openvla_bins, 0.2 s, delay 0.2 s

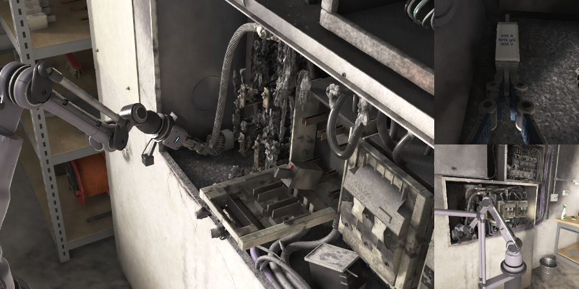R -39 8 1585, 64 32 70, 52 49 -70, 5. Camera 935, 1 -82 -57

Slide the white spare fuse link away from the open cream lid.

128 128 129 128 128 129 61
